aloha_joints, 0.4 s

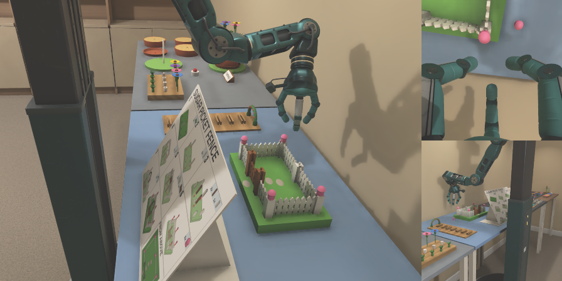R joints -8 23 78 -38 -113 -69, 498 -6 137, 9 0 -100, 38 92 4, 47, tips 0 -32 152, 27 16 152, -28 16 152. Torso joints 822. Base. Camera 76 -784 559, 18 84 -51, 98 -18 5
[-0.137, 0.395, 1.365, -0.658, -1.980, -1.209, 0.32, 0.000, -0.032, 0.152, 0.027, 0.016, 0.152, -0.028, 0.016, 0.152, 0.822, 0.000, 0.000, 0.000]

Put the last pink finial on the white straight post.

[-0.268, 0.376, 1.213, -0.573, -1.974, -0.996, 0.32, 0.000, -0.032, 0.152, 0.027, 0.016, 0.152, -0.028, 0.016, 0.152, 0.822, 0.000, 0.000, 0.000]
